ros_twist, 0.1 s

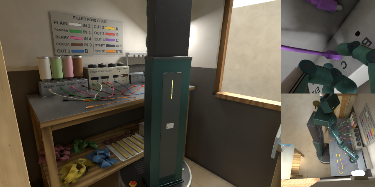R 556 -185 61, 48 7 -87, 82 31 48, 35, tips 0 29 106, 21 12 152, -21 12 152. Base. Camera -889 458 298, 90 -35 -25, -36 -93 1

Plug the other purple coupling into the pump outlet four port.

twist: {linear: {x: -0.093, y: 0.116, z: -0.009}, angular: {x: 0.09, y: 0.23, z: 0.39}}
gripper: {position: 0.035}
thumb: {thumb_x: 0.000, thumb_y: 0.000, thumb_z: 0.000}
index: {index_x: 0.000, index_y: 0.000, index_z: 0.000}
middle: {middle_x: 0.000, middle_y: 0.000, middle_z: 0.000}
cmd_vel: {linear: {x: 0.000, y: 0.000}, angular: {z: 0.00}}
